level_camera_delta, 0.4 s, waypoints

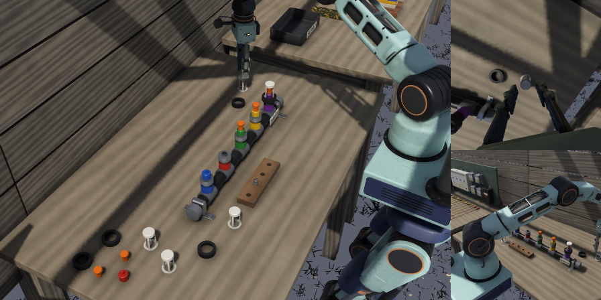R 49 920 1489, 0 100 0, -22 0 98, 44. Base. Camera 1004, -1 65 76, 100 1 0

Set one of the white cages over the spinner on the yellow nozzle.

R501522500 B500500500
